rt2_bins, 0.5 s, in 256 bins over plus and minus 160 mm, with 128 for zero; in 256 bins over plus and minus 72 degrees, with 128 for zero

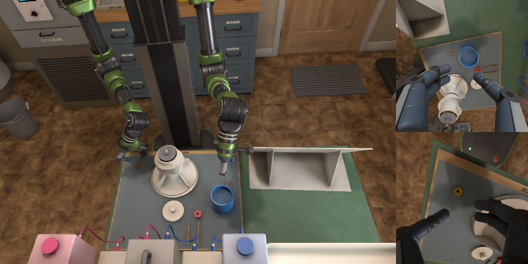R 404 -130 890, 2 1 -100, -39 92 0, 40, tips 0 -30 130, 12 28 131, -12 27 131. L 582 266 1084, 0 0 -100, 94 -33 0, 42, tips 0 30 145, 12 -29 147, -12 -29 147. Base. Camera 1101 234 1983, -60 -6 -80, 2 100 -9

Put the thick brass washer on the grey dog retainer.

0 126 123 118 127 129 124 194 128 130 127 128 127 127 128 124 128 128 128 128 128 128 128 171 128 128 128 128 128 128 128 128 128 128 128 128
